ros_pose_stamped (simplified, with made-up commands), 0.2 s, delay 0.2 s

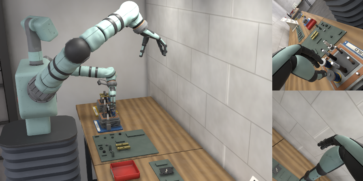R 485 -282 1465, 0 0 -100, 100 0 0, 81, tips 13 -10 103, 18 89 104, 3 90 105. L 409 376 1017, 0 0 -100, -2 100 0, 15, tips 12 -25 105, 20 -54 105, 6 -53 105. Base. Camera 86 -1639 1756, 22 93 -30, 97 -24 -3
right_pose: {position: {x: 0.4851, y: -0.2816, z: 1.4647}, orientation: {x: 0.707, y: 0.707, z: 0.000, w: 0.000}}
right_gripper: {position: 0.0806}
right_thumb: {thumb_x: 0.0126, thumb_y: -0.0103, thumb_z: 0.1033}
right_index: {index_x: 0.0178, index_y: 0.0890, index_z: 0.1043}
right_middle: {middle_x: 0.0034, middle_y: 0.0896, middle_z: 0.1053}
left_pose: {position: {x: 0.4093, y: 0.3761, z: 1.0174}, orientation: {x: 0.012, y: -1.000, z: 0.002, w: 0.001}}
left_gripper: {position: 0.0154}
left_thumb: {thumb_x: 0.0122, thumb_y: -0.0255, thumb_z: 0.1045}
left_index: {index_x: 0.0203, index_y: -0.0535, index_z: 0.1050}
left_middle: {middle_x: 0.0058, middle_y: -0.0533, middle_z: 0.1048}
base: {forward: 0.0000, left: 0.0000, turn_left: 0.000}

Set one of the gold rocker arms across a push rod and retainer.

right_pose: {position: {x: 0.4841, y: -0.2826, z: 1.4646}, orientation: {x: 0.707, y: 0.707, z: 0.001, w: 0.000}}
left_pose: {position: {x: 0.4060, y: 0.2869, z: 1.0057}, orientation: {x: 0.012, y: -1.000, z: 0.003, w: 0.002}}
left_gripper: {position: 0.0256}
left_thumb: {thumb_x: 0.0123, thumb_y: -0.0202, thumb_z: 0.1046}
left_index: {index_x: 0.0203, index_y: -0.0587, index_z: 0.1050}
left_middle: {middle_x: 0.0058, middle_y: -0.0585, middle_z: 0.1049}
base: {forward: 0.0001, left: 0.0001, turn_left: 0.000}
